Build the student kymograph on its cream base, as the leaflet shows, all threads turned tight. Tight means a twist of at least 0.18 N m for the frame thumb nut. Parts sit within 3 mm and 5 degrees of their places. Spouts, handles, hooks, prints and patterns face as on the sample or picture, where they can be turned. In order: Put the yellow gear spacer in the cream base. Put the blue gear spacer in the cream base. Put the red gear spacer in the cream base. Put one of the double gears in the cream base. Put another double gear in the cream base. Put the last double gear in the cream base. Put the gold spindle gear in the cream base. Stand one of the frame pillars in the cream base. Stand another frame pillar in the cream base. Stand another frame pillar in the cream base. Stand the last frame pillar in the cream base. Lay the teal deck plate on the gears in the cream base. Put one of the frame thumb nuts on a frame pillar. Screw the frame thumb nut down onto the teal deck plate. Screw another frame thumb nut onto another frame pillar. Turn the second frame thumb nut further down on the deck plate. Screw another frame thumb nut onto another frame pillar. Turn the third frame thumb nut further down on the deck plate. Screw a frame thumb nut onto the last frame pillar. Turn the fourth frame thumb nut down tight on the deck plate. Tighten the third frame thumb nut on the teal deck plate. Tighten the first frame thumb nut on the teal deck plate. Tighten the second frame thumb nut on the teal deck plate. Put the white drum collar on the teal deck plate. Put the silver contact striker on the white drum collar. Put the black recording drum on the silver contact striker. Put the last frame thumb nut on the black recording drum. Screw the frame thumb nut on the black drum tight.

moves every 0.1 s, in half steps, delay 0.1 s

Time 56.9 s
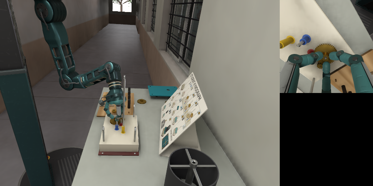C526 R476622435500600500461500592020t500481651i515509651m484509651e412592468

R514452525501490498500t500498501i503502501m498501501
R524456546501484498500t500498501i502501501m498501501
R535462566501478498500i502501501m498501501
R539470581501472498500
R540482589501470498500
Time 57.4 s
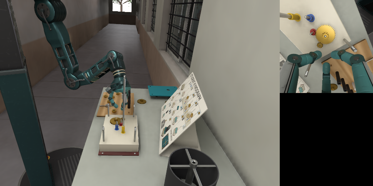C526 R482612447501600500449501586025t500479652i518511652m482510652e417591469

R538496592501472498500
R535510596501476498500
R532518598503476500500
R530524597503472500500
R531526595502468497500
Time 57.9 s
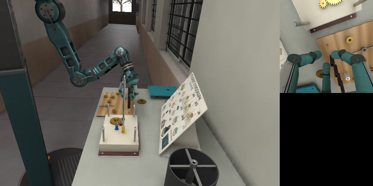C526 R492613472502600501429501570026t500479652i519511652m482511652e422590476

R534526595503460495500
R537526594503454495500
R541526592502450497500
R542528590502452497500
R543528584502458497500
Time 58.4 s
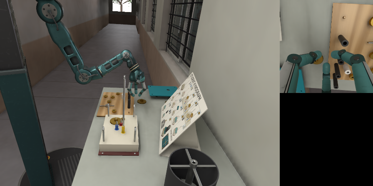C526 R502620498503600503407502536026t500479652i519511652m482511652e425588482

R543526571502464497500
R534520553502474497500
R523514533504486498500
R512506514502494497500
R503502502501498498500
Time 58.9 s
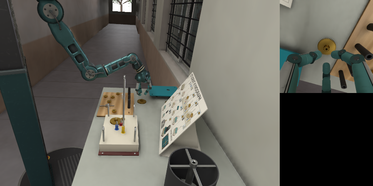C526 R510626513504600506401503513026t500479652i519511652m482511652e431585487

hold
hold
R501510498
R501520498
R500534497
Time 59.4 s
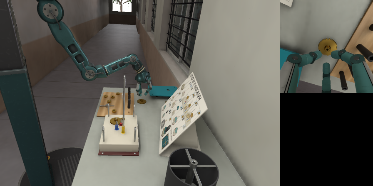C526 R510628513504600506401504512026t500479652i519511652m482511652e431585487

R500542497
R500542497
R501534498
R501522498
R500512500
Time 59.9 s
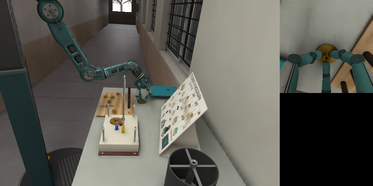C526 R511638513504600506401503512026t500479652i519511652m482511652e430585486

hold
R500502500
Ri501500501
hold
Rt500502500i499500501m502499500
Rt500505500i497498501m504498500
hold
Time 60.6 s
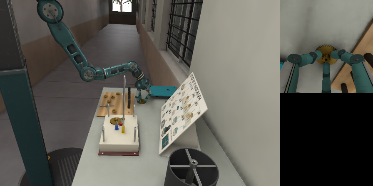C526 R510638512504600506401504512024t500479652i518510652m482510652e430586486

Rt500505500i496498500m504498500
Rt500505500i496498500m504498500
Rt500505500i496498500m504498500
Rt500501500i497498500m499500500
Rt500501499i499500500m502499499
Rt500506497i495497497m507496496
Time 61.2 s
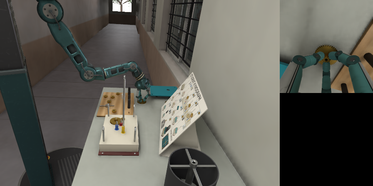C526 R510638512504600506401504512014t500485653i512507652m485508653e430586486

Rt500510495i490494494m513493493
R500500500t500512495i488493493m515491492
R500492500t500509496i490494495m512493494
R498480499t500507496i493496496m509494495
R497462490500504500500t500507496
R493450478500510500500
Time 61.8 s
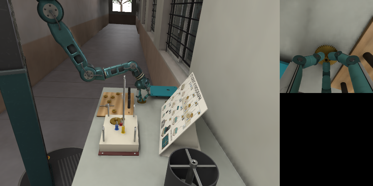C526 R510636512504600506401504513011t500487652i512507652m487508652e429586486

R485442458500520500500t500508497i492495496m510494495
R476440440499530502500t500509496i490494495m511493494
R468444427499532502500t500510495i489494494m513492493
R464452419500530500500t500511494i488493493
R459462412499526502500m513492492
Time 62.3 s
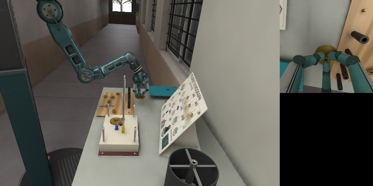C526 R506622500506600505405504532011t500487652i511507652m487508652e427587483

R458470410499524502500t500510495m513492492
R455476407499520502500m514492492
R455478407499518502500
R459482405499516502500
R462486405499514502500
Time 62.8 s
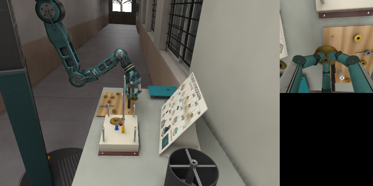C526 R494614476506600504414503551011t500487652i511507652m487507652e419590475

R464492401499514502500
R470494401498514499500
R472498400498518499500
R480502400500522500500
R487506403499526502500
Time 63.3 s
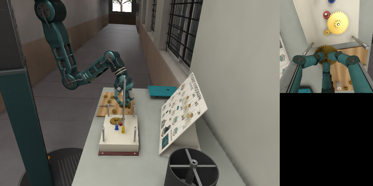C526 R485612449507600503422503563011t500487652i511507652m487507652e414592469

R495508413499528502500
R499508436497524500500
R500506458497516500500
R499500480498508499500
hold
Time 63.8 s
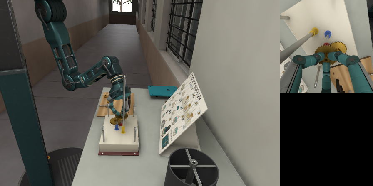C526 R483614428506600501438503578011t500487652i511507652m487507652e416591464

hold
hold
R500506500
R500512500
R498516499
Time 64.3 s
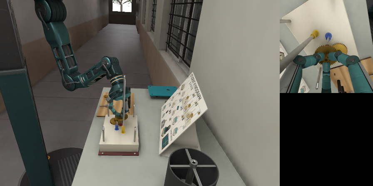C526 R483615428507600501438503579011t500487652i511507652m487507652e416591464

R498516499
R500516500
R500516500
R500518500
R500520500
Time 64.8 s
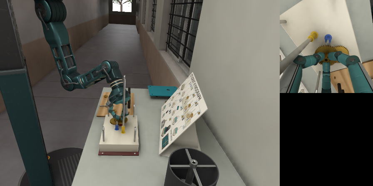C526 R483619428507600501438503579011t500487652i511507652m487507652e414591465

R499516502m513491492
R500510500m513491492
R500506500m513491492
Rm513491492
Rm513491492
